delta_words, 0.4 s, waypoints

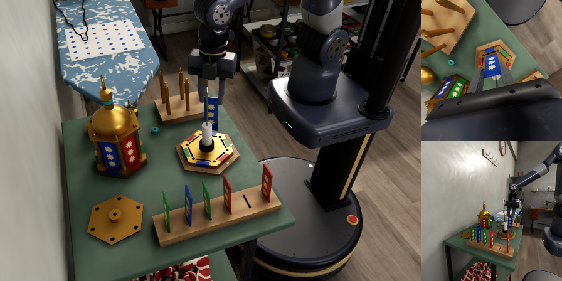R 5 534 729, -1 100 -7, 98 0 -19, 37. Base. Camera 683, 0 68 73, 100 0 0

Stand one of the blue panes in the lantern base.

R left 3 down 19 away 2 ccw 1 close 10 B500500500
